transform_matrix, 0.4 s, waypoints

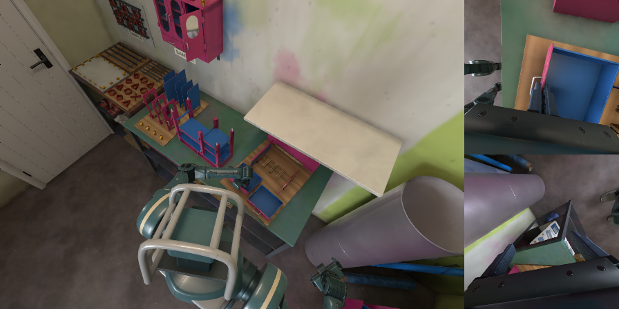R 305 -420 169, 42 0 -91, -85 34 -39, 110. L 458 134 56, 3 21 -98, 99 -17 -1, 4. Base. Camera 10 -93 1234, 43 27 -86, 58 -82 3
right matrix: -0.312 -0.854 0.416 0.305 -0.939 0.345 0.003 -0.420 -0.146 -0.390 -0.909 0.169; gripper: 0.110
left matrix: 0.163 0.986 0.025 0.458 0.963 -0.165 0.212 0.134 0.213 -0.010 -0.977 0.056; gripper: 0.004
base: 0.000 0.000 0.000

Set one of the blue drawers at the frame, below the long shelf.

left matrix: 0.126 0.990 -0.059 0.333 0.980 -0.115 0.162 0.205 0.153 -0.078 -0.985 0.089; gripper: 0.000
